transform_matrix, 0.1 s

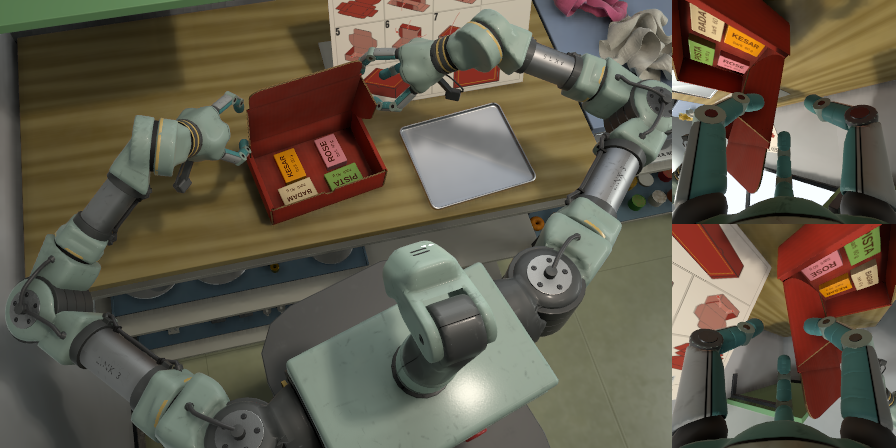R 531 -251 179, 48 49 -73, -36 87 34, 53, tips 0 -35 146, 30 17 147, -30 17 147. L 558 25 180, 38 -58 -72, 53 78 -35, 54, tips 0 35 147, 30 -17 146, -30 -17 146. Base. Camera -37 176 1116, 34 -22 -91, -47 -88 4
right matrix: -0.797 -0.361 0.484 0.531 -0.097 0.868 0.487 -0.251 -0.596 0.342 -0.727 0.179; gripper: 0.053; thumb: 0.000 -0.035 0.146; index: 0.030 0.017 0.147; middle: -0.030 0.017 0.147
left matrix: -0.763 0.526 0.376 0.558 0.250 0.776 -0.579 0.025 -0.596 -0.348 -0.724 0.180; gripper: 0.054; thumb: 0.000 0.035 0.147; index: 0.030 -0.017 0.146; middle: -0.030 -0.017 0.146
base: 0.000 0.000 0.000

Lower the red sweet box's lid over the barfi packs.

right matrix: -0.791 -0.523 0.316 0.531 -0.205 0.714 0.669 -0.233 -0.576 0.465 -0.673 0.172; gripper: 0.054; thumb: 0.000 -0.035 0.147; index: 0.030 0.019 0.147; middle: -0.029 0.017 0.147
left matrix: -0.736 0.654 0.176 0.554 0.356 0.595 -0.721 0.007 -0.576 -0.468 -0.670 0.172; index: 0.030 -0.018 0.147
